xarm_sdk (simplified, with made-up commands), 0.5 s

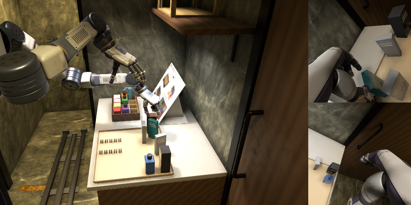R 587 91 447, 0 0 -100, 100 0 0, 96, tips 15 -12 123, 21 106 124, 4 106 125, -13 107 122, -28 104 102. L 666 346 149, 10 -4 -99, -91 40 -11, 23, tips 15 -20 124, 15 -73 125, 6 -44 74, -10 -41 66, -21 -39 60. Base. Camera 743 -685 772, -6 88 -47, 100 8 1
right.set_servo_cartesian([586.9, 90.9, 446.7, 180.0, 0.0, 90.0])
right.set_gripper_position(850)
right.move_thumb(14.9, -12.0, 123.1)
right.move_index(21.1, 105.6, 124.2)
right.move_middle(3.9, 106.3, 125.3)
right.move_ring(-12.5, 106.7, 121.6)
right.move_little(-28.1, 104.4, 102.2)
left.set_servo_cartesian([666.0, 345.6, 149.3, -173.9, 0.2, -113.5])
left.set_gripper_position(207)
left.move_thumb(14.6, -20.2, 124.2)
left.move_index(15.4, -73.4, 124.9)
left.move_middle(5.8, -43.8, 74.0)
left.move_ring(-9.7, -40.5, 65.7)
left.move_little(-21.5, -39.3, 59.6)
base.move(0.0, 0.0, 0.0)

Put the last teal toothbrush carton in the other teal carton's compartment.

right.set_servo_cartesian([587.1, 90.7, 446.6, 180.0, 0.0, 90.0])
left.set_servo_cartesian([668.4, 346.4, 137.1, -173.9, 0.2, -113.5])
left.set_gripper_position(353)
left.move_thumb(15.5, -9.2, 124.2)
left.move_index(15.4, -84.4, 124.9)
left.move_middle(6.2, -43.8, 73.7)
left.move_ring(-9.7, -40.6, 65.7)
left.move_little(-21.1, -39.4, 59.2)
